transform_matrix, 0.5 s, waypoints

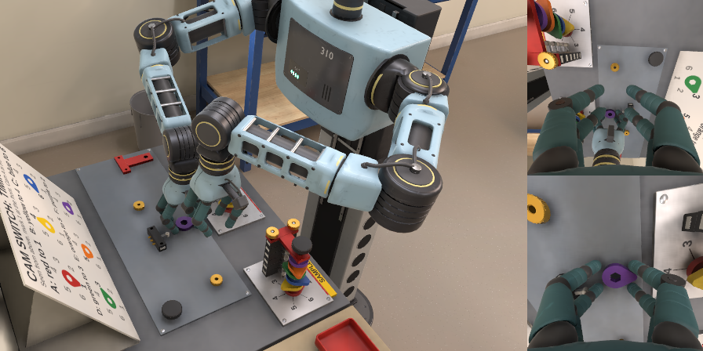R 433 -19 20, 0 0 -100, -97 23 0, 35, tips 19 -26 131, 19 25 131, -19 25 131, -19 -25 131. L 460 137 175, 0 -1 -100, 100 -7 0, 28, tips 18 22 131, 19 -22 131, -19 -22 132, -19 22 131. Camera 853 699 887, -50 -56 -65, -79 60 9
right matrix: -0.232 -0.973 0.000 0.433 -0.973 0.232 0.001 -0.019 -0.001 0.000 -1.000 0.020; gripper: 0.035; thumb: 0.019 -0.026 0.131; index: 0.019 0.025 0.131; middle: -0.019 0.025 0.131; ring: -0.019 -0.025 0.131
left matrix: 0.069 0.998 0.003 0.460 0.998 -0.069 -0.006 0.137 -0.006 0.004 -1.000 0.175; gripper: 0.028; thumb: 0.018 0.022 0.131; index: 0.019 -0.022 0.131; middle: -0.019 -0.022 0.132; ring: -0.019 0.022 0.131

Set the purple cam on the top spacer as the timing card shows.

right matrix: -0.232 -0.973 -0.002 0.433 -0.973 0.232 0.001 -0.018 -0.001 0.002 -1.000 0.018; gripper: 0.004; thumb: 0.018 -0.015 0.131; index: 0.019 0.015 0.131; middle: -0.019 0.015 0.131; ring: -0.019 -0.015 0.131
left matrix: 0.069 0.998 0.003 0.460 0.998 -0.069 -0.006 0.137 -0.006 0.003 -1.000 0.175; ring: -0.019 0.021 0.131
